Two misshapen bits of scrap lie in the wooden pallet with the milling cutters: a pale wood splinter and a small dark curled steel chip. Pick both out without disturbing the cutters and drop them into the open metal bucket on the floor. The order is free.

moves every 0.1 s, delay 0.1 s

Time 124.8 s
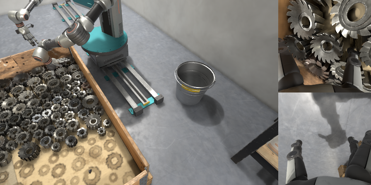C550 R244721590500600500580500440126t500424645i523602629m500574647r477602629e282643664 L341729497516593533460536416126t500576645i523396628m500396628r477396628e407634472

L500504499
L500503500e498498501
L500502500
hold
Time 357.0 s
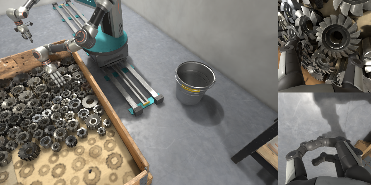C550 R244717590500600500580500440059t500466639i523478598m500543647r477478598e282639664 L345730469531590469438544565126t500576645i523426647m500426647r477426647e409654490

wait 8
L500501500
hold
hold
hold
L500500500
L500499501
L501499501
L502500501
L502500501
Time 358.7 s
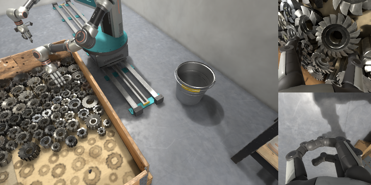C550 R244717590500600500580500440059t500466639i523478598m500543647r477478598e282639664 L345730469530590469438544565126t500575645i523426647m500426647r477426647e410654490

L501500502
L501500502
L501500501
L502500501
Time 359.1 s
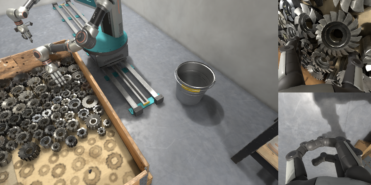C550 R244717590500600500580500440059t500466639i523478598m500543647r477478598e282639664 L346730470531590469438544565126t500575645i523426647m500426647r477426647e410654490

hold
hold
L500500500
hold
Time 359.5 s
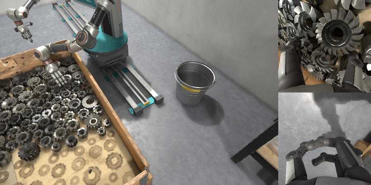C550 R244717590500600500580500440059t500466639i523478598m500543647r477478598e282639664 L346730470531590469438544565126t500575645i523426647m500426647r477426647e411654490

hold
L500499500
L500497499
L500496499
L501496499500501500500
L502496499500503500500
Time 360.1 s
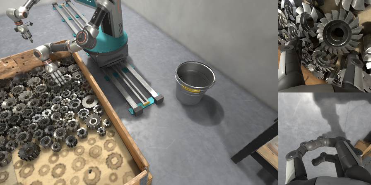C550 R244717590500600500580500440059t500466639i523478598m500543647r477478598e282639664 L346729470530590468438544565126t500575645i523426647m500426647r477426647e411654489

L504497499500506500500
L504497498500508500500
L503498498500508500500e508496491
L502498498500508500500
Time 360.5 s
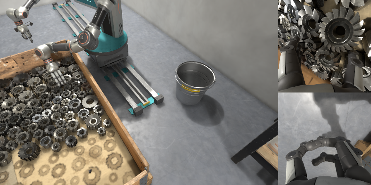C550 R244717590500600500580500440059t500466639i523478598m500543647r477478598e282638664 L348727469527590465445544571126t500575645i523426647m500426647r477426647e415654485

L502499498500507500500
hold
hold
hold
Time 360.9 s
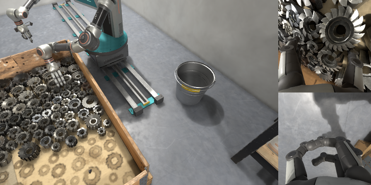C550 R244717590500600500580500440059t500466639i523478598m500543647r477478598e282638664 L348727468524590464450544575126t500575645i523426647m500426647r477426647e417653484

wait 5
L499501501502498501500
L498503502503495502500
L497504504503493502500
L497503505502493502500
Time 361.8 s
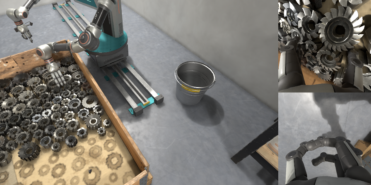C550 R244717590500600500580500440059t500466639i523478598m500543647r477478598e282638664 L348728469525591468445541573126t500575645i523426647m500426647r477426647e416654485

L497503506502494502500
L497504506503495502500
L497503506502496502500
L497502505
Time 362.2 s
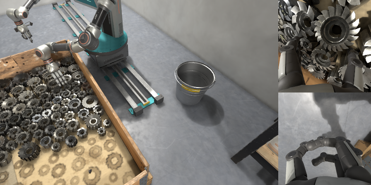C550 R244717590500600500580500440059t500466639i523478598m500543647r477478598e282638664 L346729472525593473438536570126t500575645i523426647m500426647r477426647e415655487

L497501504500499500500
L498501503
L499501502
hold
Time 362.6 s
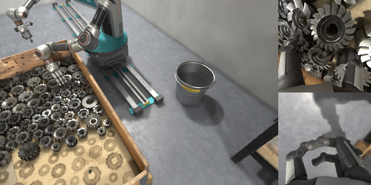C550 R244717590500600500580500440059t500466639i523478598m500543647r477478598e282638664 L345730473525593474437536569126t500575645i523426647m500426647r477426647e414655488

hold
L500500499501500500500
L500500497501500499500t500501500
L501499496
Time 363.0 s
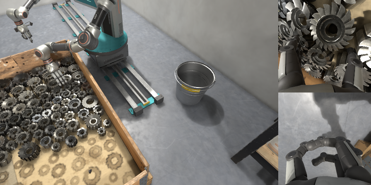C550 R244717590500600500580500440059t500466639i523478598m500543647r477478598e282638664 L345730473525594475437535569126t500575645i523426647m500426647r477426647e414655488

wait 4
Li500498499r500499499
Li500491496r500491496
Li500483491r500483492
Li500481489r500483491
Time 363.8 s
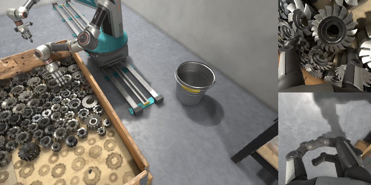C550 R244717590500600500580500440059t500466639i523478598m500543647r477478598e282638664 L345730472525593475437536569126t500576645i523421645m500426647r477421645e414655488

Li500483489r500485490
Li500487491
Li500491493r500492494
hold
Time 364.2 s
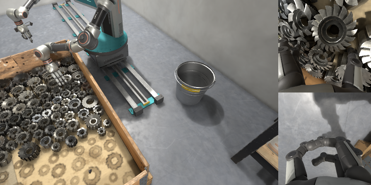C550 R244717590500600500580500440059t500466639i523478598m500543647r477478598e282638664 L345730472525593475437536569126t500576645i523402633m500426647r477408638e414655488

hold
L501501501502497500500r500496496
L503502503503492500500r500496496
L504502504503490500500
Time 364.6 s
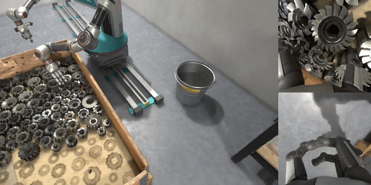C550 R244717590500600500580500440059t500466639i523478598m500543647r477478598e282638664 L346730473526594476436535568126t500576645i523398629m500426647r477402633e414655488

L504501505503490501500r500493494
L503501504
L500500503500498500500r500496496
L499500502
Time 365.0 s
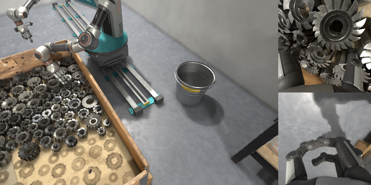C550 R244717590500600500580500440059t500466639i523478598m500543647r477478598e282638664 L347731475528595483427532561126t500576645i523398629m500426647r477399630e414656489

L499501502
hold
hold
hold
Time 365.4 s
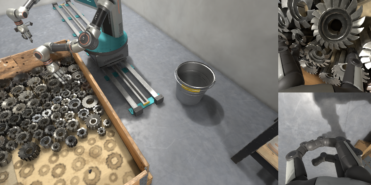C550 R244717590500600500580500440059t500466639i523478598m500543647r477478598e282638664 L347731475528595483427532560126t500576645i523398629m500426647r477398629e414656489

hold
L499501500
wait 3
L501500500
L502501500500500501500
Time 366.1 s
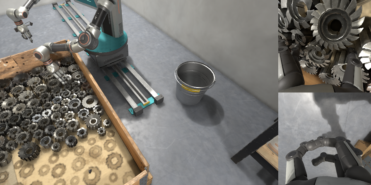C550 R244717590500600500580500440059t500466639i523478598m500543647r477478598e282638664 L347731475528595483427532560126t500576645i523398629m500426647r477398629e414656490

hold
hold
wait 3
L500501500
hold
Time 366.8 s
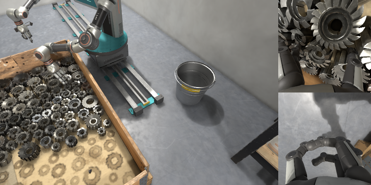C550 R244717590500600500580500440059t500466639i523478598m500543647r477478598e282638664 L347732475527595483427532560126t500576645i523398629m500426647r477398629e415657489

hold
hold
hold
L500501500
hold
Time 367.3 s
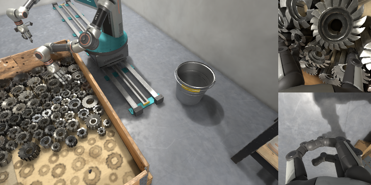C550 R244717590500600500580500440059t500466639i523478598m500543647r477478598e282638664 L347732475527595483427532560126t500576645i523398629m500426647r477398629e414657489

hold
hold
hold
hold
L500501500
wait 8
L501501499
hold
hold
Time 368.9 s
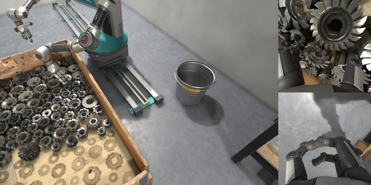C550 R244717590500600500580500440059t500466639i523478598m500543647r477478598e282638664 L347732475527595483427531560126t500576645i523398629m500426647r477398629e415657489

Lt500499500
hold
hold
hold
hold
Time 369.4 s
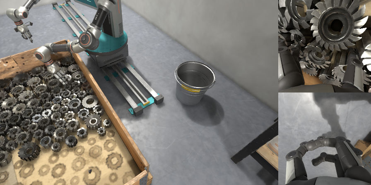C550 R244717590500600500580500440059t500466639i523478598m500543647r477478598e282638664 L347732475527595483427531560126t500576645i523398629m500426647r477398629e415657489

hold
hold
L501500499
Lt500500501
hold
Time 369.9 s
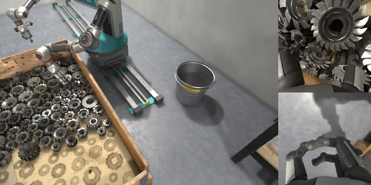C550 R244717590500600500580500440059t500466639i523478598m500543647r477478598e282638664 L348732475527595483427531560126t500576645i523398629m500426647r477398629e415657489

hold
L501501500e500498497
hold
hold
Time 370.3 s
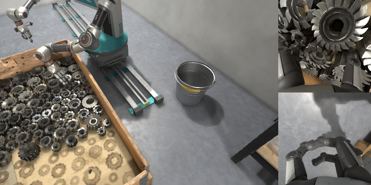C550 R244717590500600500580500440059t500466639i523478598m500543647r477478598e282639664 L348732475527595483427531560126t500576645i523398629m500426647r477398629e415656488

Lt500499500
hold
Lt500499499
hold
L500500499
L500500499
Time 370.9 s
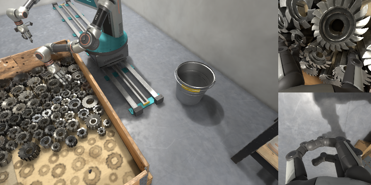C550 R244717590500600500580500440059t500466639i523478598m500543647r477478598e282639664 L348732475527595483426531560126t500575645i523398629m500426647r477398629e415656488

L501500499
hold
hold
Lt500499501
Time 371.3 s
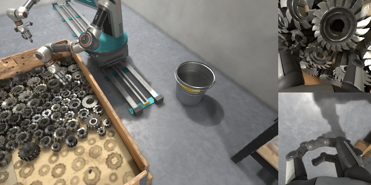C550 R244717590500600500580500440059t500466639i523478598m500543647r477478598e282639664 L348732475527595483427531560126t500576644i523398629m500426647r477398629e415656488

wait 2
Lt500499501
L500501499
L501501499
Lt500498501
hold
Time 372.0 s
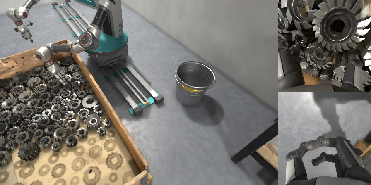C550 R244717590500600500580500440059t500466639i523478598m500543647r477478598e282639664 L348732474527595483427531560126t500577645i523398629m500426647r477398629e416656488

hold
hold
L500499500498500498500
L499497501496500496500
L498496501496500495500
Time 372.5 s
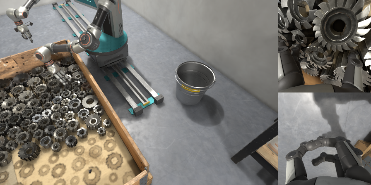C550 R244717590500600500580500440059t500466639i523478598m500543647r477478598e282639664 L348732474528594482427533560126t500577645i523398629m500426647r477398629e414656489

L498496501496500496500t500497502
L498497502495500496500
L498497502495500496500
hold
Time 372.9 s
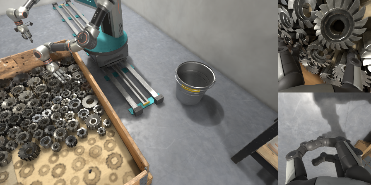C550 R244717590500600500580500440059t500466639i523478598m500543647r477478598e282639664 L347730475534591476429542557126t500575646i523398629m500426647r477398629e410655491

Lt500499500
L501500500500500499500
Lt500499499
L500501500t500500499
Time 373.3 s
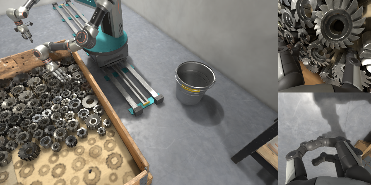C550 R244717590500600500580500440059t500466639i523478598m500543647r477478598e282639664 L347729475535590475430544557126t500574646i523398629m500426647r477398629e409655492

hold
Lt500501499
Lt500502499
hold
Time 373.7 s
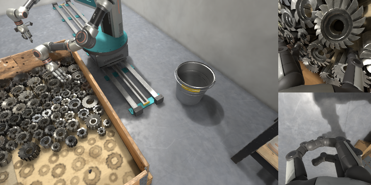C550 R244717590500600500580500440059t500466639i523478598m500543647r477478598e282639664 L347730475535590475430543557126t500574645i523398629m500426647r477398629e409655492

hold
L500500500t500502499
hold
L500499500
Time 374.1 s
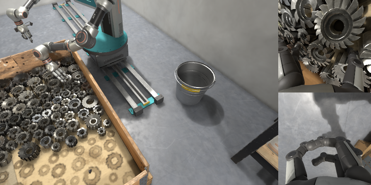C550 R244717590500600500580500440059t500466639i523478598m500543647r477478598e282639664 L347730475536590475430544557126t500575644i523398629m500426647r477398629e409655492

Lt500501501
L500499500t500500501
hold
hold
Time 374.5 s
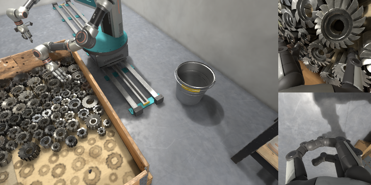C550 R244717590500600500580500440059t500466639i523478598m500543647r477478598e282639664 L347729475536590475430544557126t500576645i523398629m500426647r477398629e409655492

hold
L501498499
L501497498
L501497495499504501500
L501497492499508501500
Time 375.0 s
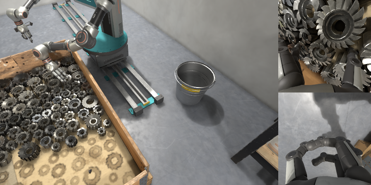C550 R244717590500600500580500440059t500466639i523478598m500543647r477478598e282639664 L348728474535590473431544558126t500576645i523398629m500426647r477398629e410655490

L502497491499511501500
L502498490499512501500
L501498491500512500500
L501498492500512500500e507495490
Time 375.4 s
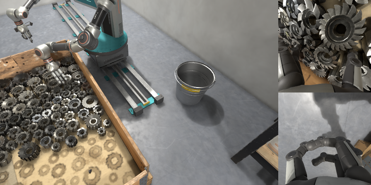C550 R244717590500600500580500440059t500466639i523478598m500543647r477478598e282639664 L348727470529590467442544569126t500576645i523398629m500426647r477398629e415654486

L501499495500509500500e506495491
L501500497500505500500
L500501499500502500500
L500500500
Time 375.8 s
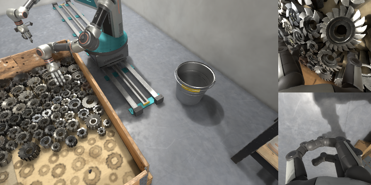C550 R244717590500600500580500440059t500466639i523478598m500543647r477478598e282639664 L348727468525590464449544574126t500576645i523398629m500426647r477398629e416653484

hold
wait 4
L502503502503494502500
L505505504505489503500
L506506505505487504500
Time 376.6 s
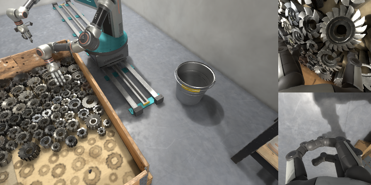C550 R244717590500600500580500440059t500466639i523478598m500543647r477478598e282638664 L349727469525591467446542573126t500576645i523398629m500426647r477398629e417653484

L505507506505486504500
L504507506505487504500
L504507506505489503500
L502505503503493502500
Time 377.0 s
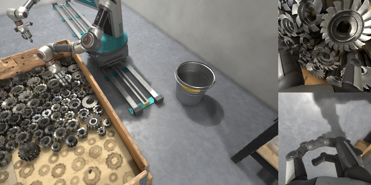C550 R244717590500600500580500440059t500466639i523478598m500543647r477478598e282638664 L351730471525594479430533563126t500576645i523398629m500426647r477398629e420656485

hold
L500501500
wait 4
L500501500
hold
hold
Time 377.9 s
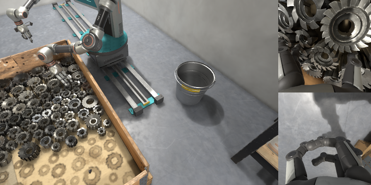C550 R244717590500600500580500440059t500466639i523478598m500543647r477478598e282638664 L352732472525595483425530560126t500576645i523398629m500426647r477398629e420657486

hold
hold
hold
L500501500
Lt500499500
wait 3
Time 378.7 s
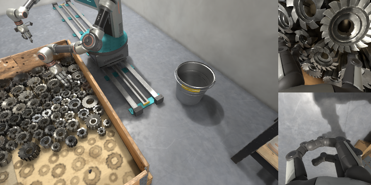C550 R244717590500600500580500440059t500466639i523478598m500543647r477478598e282639664 L351732472524596483425529560126t500576645i523398629m500426647r477398629e420657486

hold
Lt500499500
L498501500
L493501499
L492500498
L495500499
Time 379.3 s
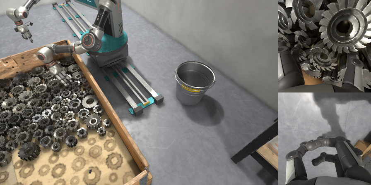C550 R244717590500600500580500440059t500466639i523478598m500543647r477478598e282639664 L350732472525596484425529560126t500575645i523398629m500426647r477398629e418657487

hold
Lt500501500
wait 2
L500498500
L500496499499501500500
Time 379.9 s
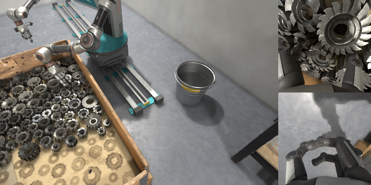C550 R244717590500600500580500440059t500466639i523478598m500543647r477478598e282638664 L349732472525595483425530560126t500576645i523398629m500426647r477398629e417657487

L499494497497506498500
L499493496495511496500e495493496
L499493495494513495500
L500493494495514496500
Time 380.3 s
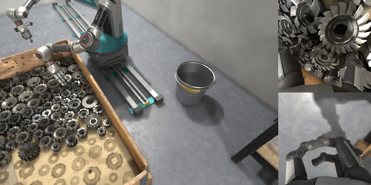C550 R244717590500600500580500440059t500466639i523478598m500543647r477478598e282638664 L349729470526593475434536566126t500576645i523398629m500426647r477398629e416654486

L500494495496514497500
L500495495496513497500
hold
L500500500499502500500
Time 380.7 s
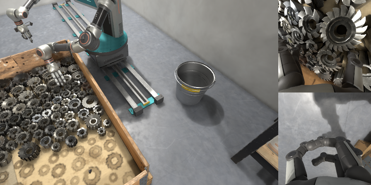C550 R244717590500600500580500440059t500466639i523478598m500543647r477478598e282638664 L349727468525590464450544575126t500576645i523398629m500426647r477398629e417653484

hold
L500500500
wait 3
Rt500498502i500501506m500502501r500501506
Rt500489506i500517532m500509502r500517532
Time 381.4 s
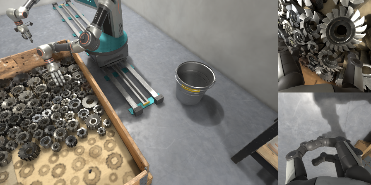C550 R244717590500600500580500440059t500466639i523478598m500543647r477478598e282638664 L349727468524590464450544575126t500576645i523398629m500426647r477398629e417653484

Rt500478508i500563552m500520502r500563552
Rt500465505i500603535m500526500r500603535
Ri500602505m500522498r500602505
Rt500478498i500566486r500566486
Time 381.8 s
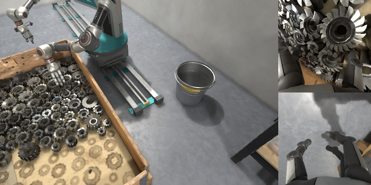C550 R244717590500600500580500440097t500446647i523529650m500561649r477529650e282638664 L349727468524590464450544575126t500576645i523398629m500426647r477398629e417653484

hold
Rt500495498i500513491r500513491
Ri500507494r500507494
R500498500500501500500i500507494r500507494 L500498500
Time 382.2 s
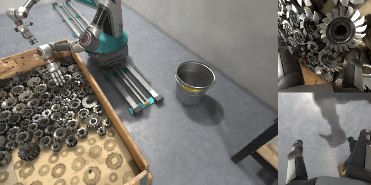C550 R244717590500600500580500440126t500425646i523597634m500573647r477597634e282638664 L348727468524590464450544575126t500576645i523398629m500426647r477398629e417653484

R500495500500503500500i500504496r500504496 L500494500
R500492500499505499500i500504496r500504496 L500488500
R500488500499506499500 L500482500
R500486500499507499500i500502498r500502498 L500477500e501491490
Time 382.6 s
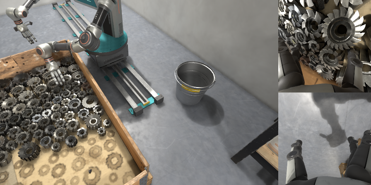C550 R244714590501600499577499436126t500424645i523601630m500573647r477601630e282637665 L348723468524590464450544575126t500576645i523398629m500426647r477398629e418652482

R500485500499508499500 L500473499
R499486501499508499500 L500475500501504499500
R500486500499508498500 L500482500501512500500
R500486500499508498500 L500487500501517500500
